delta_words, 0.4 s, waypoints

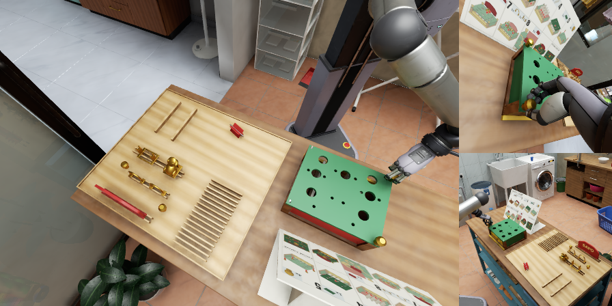R 468 630 262, 1 100 0, -88 1 -48, 15, tips 7 25 103, 21 50 104, 3 54 105, -9 36 47. Base. Camera 748, -2 88 48, 100 3 0

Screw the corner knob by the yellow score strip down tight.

R left 2 away 2 cw 2 close 15t515529487i496488495m501483492r500500500 B500500500
